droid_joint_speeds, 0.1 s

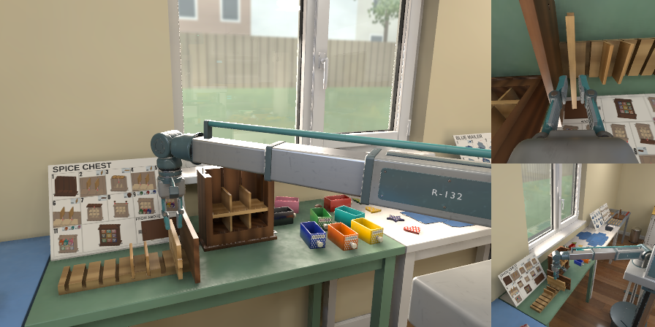R joints -42 92 188 188 0 -92 -139, 672 557 933, 0 0 -100, -1 100 0, 20. Torso joints 640. Base. Camera -250 652 1318, 92 -31 -23, -32 -95 0

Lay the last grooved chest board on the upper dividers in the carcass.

[0.00, -0.07, -0.001, -0.001, 0.00, 0.07, 0.00, 0.79, 0.000, 0.000, 0.000, 0.00]
